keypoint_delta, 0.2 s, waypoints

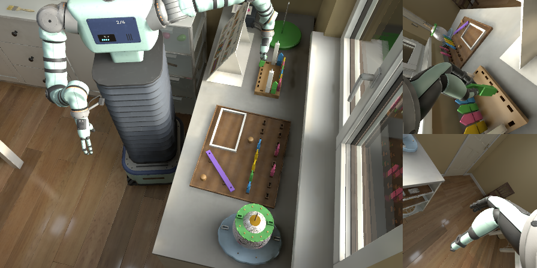R -456 1111 652, 0 100 0, 3 0 -100, 81, tips 13 -10 103, 18 89 104, 3 90 105. L 281 1259 1215, 15 99 6, 20 -9 98, 2, tips 13 -30 104, 17 -45 106, 3 -44 106. Base. Camera 1405, -2 85 52, 100 3 0

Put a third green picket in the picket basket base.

R500500501t500500500 L518516573522497468522494477t501489496i499508497m500505498 B500500500
